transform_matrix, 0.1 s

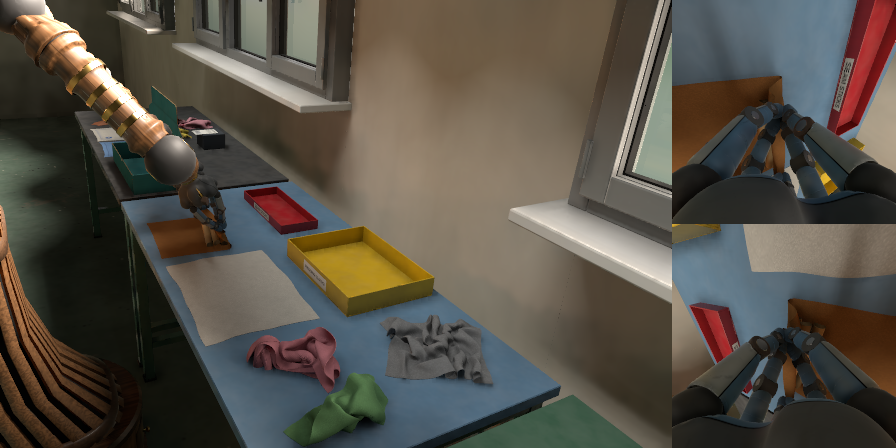R 573 -74 75, 48 -3 -88, -58 74 -34, 5, tips 0 -9 183, 10 1 182, 0 16 179, -7 4 183. L 585 117 74, 48 -3 -88, 66 67 34, 4, tips 0 7 183, 11 -1 181, 0 -16 179, -7 -4 182. Base. Camera 49 -1652 808, 48 78 -40, 87 -50 6
right matrix: -0.660 -0.577 0.481 0.573 -0.670 0.741 -0.029 -0.074 -0.340 -0.342 -0.876 0.075; gripper: 0.005; thumb: 0.000 -0.009 0.183; index: 0.010 0.001 0.182; middle: 0.000 0.016 0.179; ring: -0.007 0.004 0.183
left matrix: -0.577 0.659 0.482 0.585 0.741 0.671 -0.030 0.117 -0.343 0.340 -0.876 0.074; gripper: 0.004; thumb: 0.000 0.007 0.183; index: 0.011 -0.001 0.181; middle: 0.000 -0.016 0.179; ring: -0.007 -0.004 0.182
base: 0.000 0.000 0.000

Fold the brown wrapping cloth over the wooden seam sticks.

right matrix: -0.644 -0.562 0.519 0.562 -0.672 0.740 -0.034 -0.073 -0.365 -0.370 -0.854 0.065; gripper: 0.000; thumb: 0.000 0.006 0.175; index: -0.008 0.000 0.172; middle: 0.000 0.004 0.173; ring: 0.011 0.000 0.173
left matrix: -0.561 0.643 0.522 0.575 0.742 0.670 -0.027 0.117 -0.367 0.372 -0.853 0.065; gripper: 0.000; thumb: 0.000 -0.008 0.174; index: -0.006 0.000 0.171; middle: 0.000 -0.004 0.172; ring: 0.011 0.000 0.173
